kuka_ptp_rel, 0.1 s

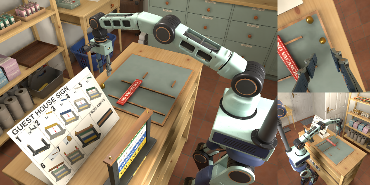R joints 2 64 -4 38 4 78 95, 717 -39 111, 0 1 -100, 99 -16 0, 44. Torso joints 393. Base. Camera 91 802 860, 34 -67 -66, -90 -44 -1

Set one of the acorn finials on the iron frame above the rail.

PTP_REL {A1 0.04, A2 0.09, A3 0.00, A4 -0.19, A5 0.00, A6 0.10, A7 -0.03}
